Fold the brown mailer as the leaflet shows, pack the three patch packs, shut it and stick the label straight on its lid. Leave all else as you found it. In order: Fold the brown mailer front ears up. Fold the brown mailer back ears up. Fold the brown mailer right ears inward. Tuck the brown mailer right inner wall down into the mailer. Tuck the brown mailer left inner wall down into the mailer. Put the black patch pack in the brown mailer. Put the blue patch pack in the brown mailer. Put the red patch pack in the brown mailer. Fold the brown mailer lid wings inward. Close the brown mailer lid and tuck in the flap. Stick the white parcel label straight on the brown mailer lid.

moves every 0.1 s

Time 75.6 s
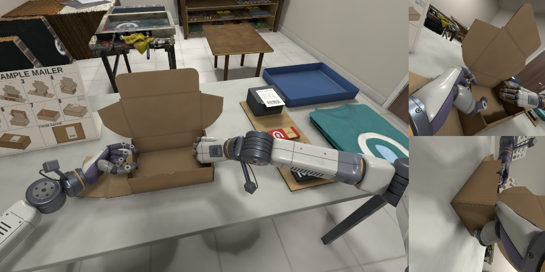C545 R503631358489573568401499486003t509537621i519554623m505556622r488557620l473559609e608590304 L449619344596524517516505401025t522480620i516425619m506455563r490457556l478458551e379605236 E488546

R500529502
hold
hold
R501518502502496501500
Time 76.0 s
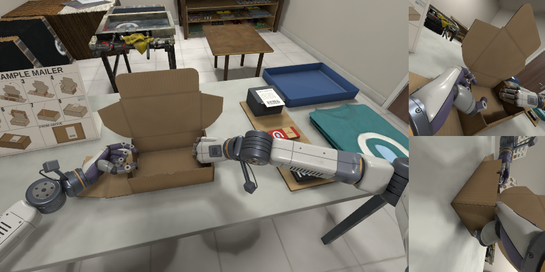C545 R503631358490573567401499486003t508536621i519554623m505556622r488556620l473559609e608590304 L449619344596524517517505401025t522480620i516425619m506455563r490457556l478458551e379606236 E488546

R501508503502496502500
R501500503502495504500
R501495502502494506500
R500494502502492508500
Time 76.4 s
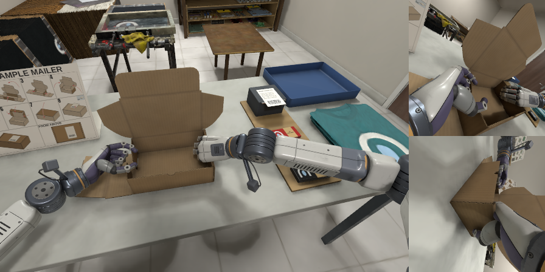C545 R504629357486574566402497483003t511538622i519555623m505557623r488557620l473559609e610587303 L449619343596524517517504401026t522482620i517426619m506455563r490457556l478458551e379605235 E488546

R500494502502490509500t508531484m500495498
R501497501501489510500t506534483i500483493m500492498l500497500
R501500501500490510500
R501505501501493508500e505483503
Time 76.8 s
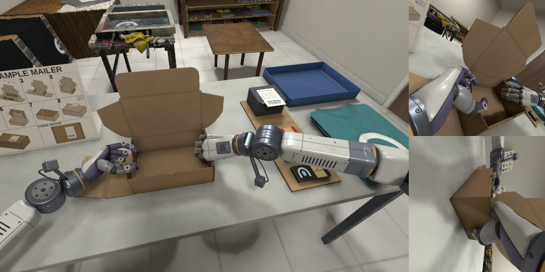C545 R503628357471572563405486472004t514536623i517554623m504555624r488557620l472558610e613581303 L449619343596524517517504401026t522482620i517426619m506455563r490457556l478458551e379605234 E488546

R501509501t503536481l501497499
R501510500l501496499
Rt502536480m500493496
hold
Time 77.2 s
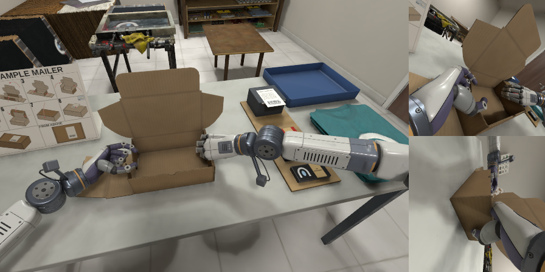C545 R504629358468572562406483471003t513536623i517554623m504555624r488557620l472558610e614579305 L449619344596524517517504401025t522481620i516426619m506455563r490457556l478458551e379605235 E488546

hold
R500514501t502536481i503483492
R500518501
R501523501t507536481i503484493
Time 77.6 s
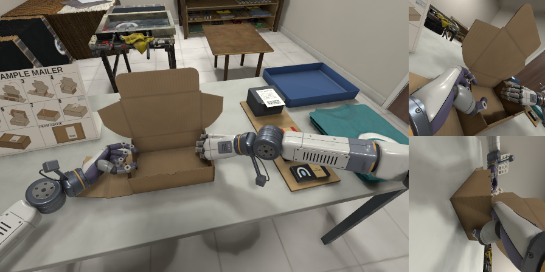C545 R503629358468572562406483471003t513536623i520554624m504555624r488557620l472558610e613579305 L449619344596524517517505401025t522480620i516425619m506455563r490457556l478458551e379605236 E488546

R501527500
R501527500
hold
R501527500
Ri493486493
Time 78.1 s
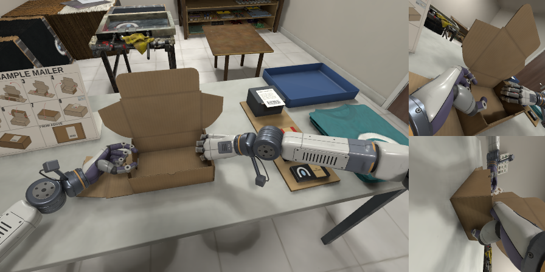C545 R503629359468572562406482471003t514536623i527553624m504555623r488557620l472558610e613579306 L449619344596524517517505401024t522479620i516425619m506455563r490457556l478458551e379606236 E488546

hold
R500527499503498499500
R499527499504500497500i498484492e497515496
R498526499505502495500e496520494
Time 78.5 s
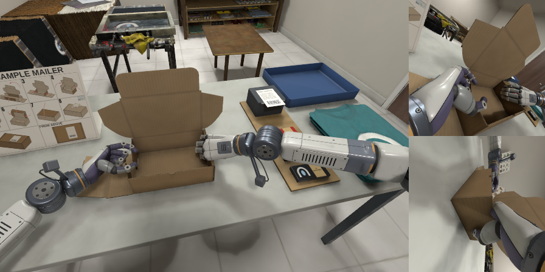C545 R503630358471573562405485473003t511537622i519555624m504556624r487557620l471559610e613580305 L449619344596524517516505401025t522480620i516425619m506455563r490457556l478458551e379605236 E488546

R498524500505504494500e494525492
R498523500506506493500e493530490
R498522501506508492500
R498521501505507493500
